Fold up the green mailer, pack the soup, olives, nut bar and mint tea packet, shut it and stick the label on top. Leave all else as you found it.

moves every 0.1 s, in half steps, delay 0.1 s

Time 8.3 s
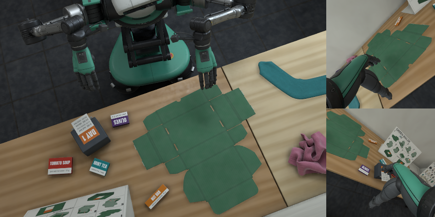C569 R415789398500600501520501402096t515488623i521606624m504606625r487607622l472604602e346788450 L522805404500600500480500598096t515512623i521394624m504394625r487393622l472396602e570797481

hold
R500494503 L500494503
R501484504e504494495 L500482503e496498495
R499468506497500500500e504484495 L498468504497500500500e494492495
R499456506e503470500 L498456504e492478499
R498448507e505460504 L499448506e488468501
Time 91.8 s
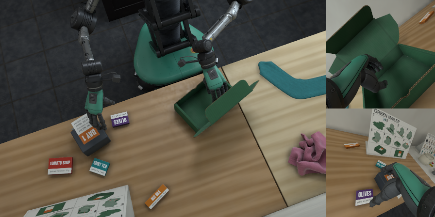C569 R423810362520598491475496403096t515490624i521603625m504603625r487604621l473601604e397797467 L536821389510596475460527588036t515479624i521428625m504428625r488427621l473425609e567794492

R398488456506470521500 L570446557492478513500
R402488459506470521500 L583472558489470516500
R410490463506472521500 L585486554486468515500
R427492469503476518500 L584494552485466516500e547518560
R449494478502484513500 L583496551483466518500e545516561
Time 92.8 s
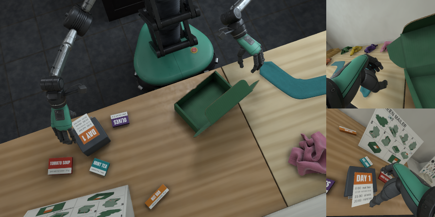C569 R392807350500600501507501400096t515490624i521603625m504603625r487604621l473601604e397779454 L576810416503589454416527547036t515479624i521428625m504428625r488427621l473425609e591801522

L581494549485466516500e523502558
L580496550483466518500e523502558
L580496550482466516500e520500557
L581496549485466516500e517496557
L583496551485466516500e515494554
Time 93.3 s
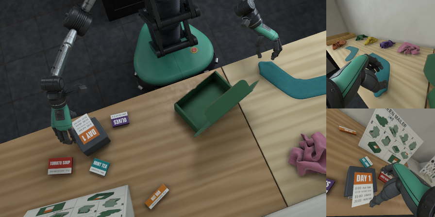C569 R392807350500600501507501400096t515490624i521603625m504603625r487604621l473601604e397779454 L596808428506581442403519517036t515479624i521428625m504428625r488427621l473425609e596800537

L580496550485466516500e514494552
L580498550484466515500e511494549
L580496547484466515500
L577496547484468515500
L563498541488474514500
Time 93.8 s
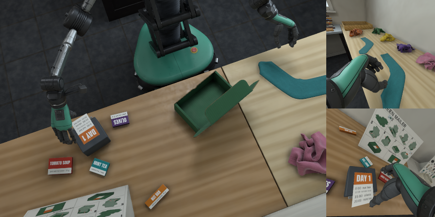C569 R392807350500600501507501400096t515490624i521603625m504603625r487604621l473601604e397779454 L616807440513573433401505487036t515479624i521428625m504428625r488427621l473425609e599799549

L547498530490480510500
R500500500 L526498515
L509500506498496501500
hold
hold
hold
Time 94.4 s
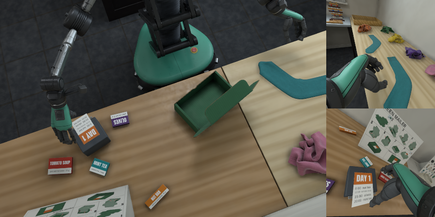C569 R392807350500600501507500400096t515490624i521603625m504603625r487604621l473601604e397779454 L622806444516571431403500478036t515479624i521428625m504428625r488427621l473425609e599799552

hold
L500498500
R500498500 L500496503
R498496501
L500498503
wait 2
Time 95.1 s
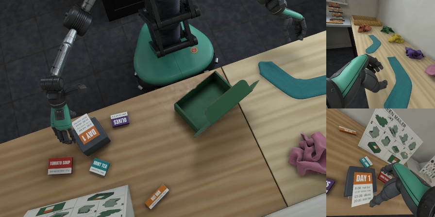C569 R392807350500600501507501400096t515490624i521603625m504603625r487604621l473601604e397779454 L622806444516571431403500478036t515479624i521428625m504428625r488427621l473425609e599799553

hold
B503496500
B510488500
B520478499
B528468498
B534461498
B537457498
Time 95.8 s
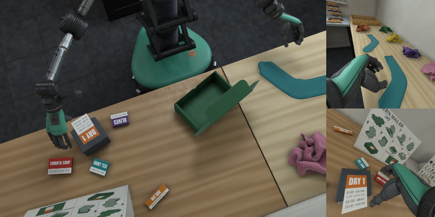C569 R386806340500600500507500400096t515490624i521603625m504603625r487604621l473601604e389779441 L616806433515571431402500478036t515479624i521428625m504428625r488427621l473425609e591799539

B537458498
B533463498
B526470499
B518479499
B509490500
